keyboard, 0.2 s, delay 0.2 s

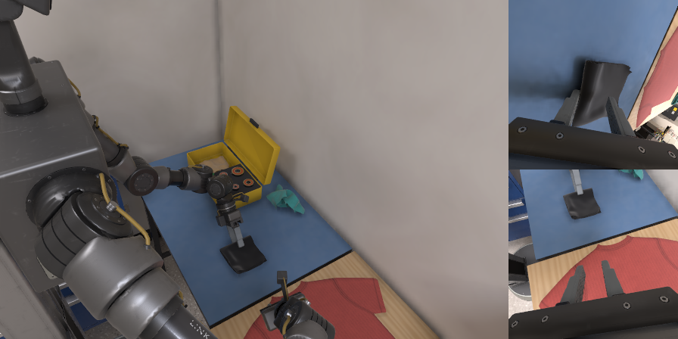R 90 917 517, -10 79 61, 91 -17 37, 29. L -29 1043 828, 30 81 -50, 42 -58 -70, 46. Base. Camera 1072, 2 65 76, 100 -3 0

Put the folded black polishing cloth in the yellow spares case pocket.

L> x1
